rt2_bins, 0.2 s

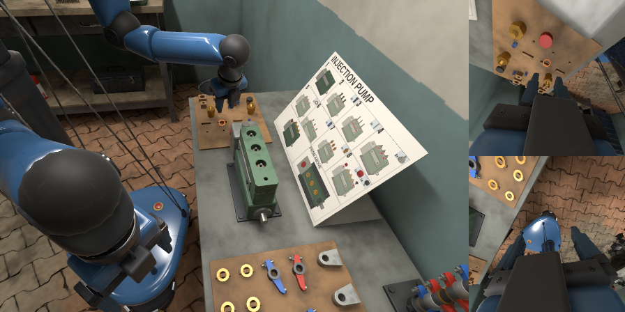R 333 -360 182, 0 0 -100, -50 -87 0, 94. L 417 173 115, -14 32 -94, -84 -53 -6, 33. Base. Camera 476 -474 590, -2 67 -74, 100 7 3

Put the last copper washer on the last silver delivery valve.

0 128 128 128 128 128 128 0 124 140 121 135 139 103 166 128 128 128
